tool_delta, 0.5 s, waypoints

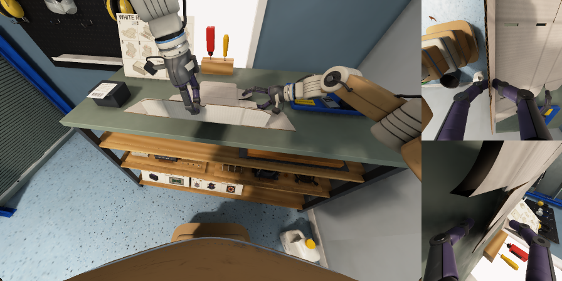R 170 382 525, -76 51 41, -57 -82 -5, 64, tips 0 -41 146, 0 40 147. L -40 256 318, 21 98 2, 14 -5 99, 0, tips 0 7 144, 0 -6 146. Base. Head 0 52. Camera 433, 0 79 62, 100 0 0

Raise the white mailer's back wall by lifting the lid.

R493532555500500500499t500500500i500500500 L500500500t500476485i500536474
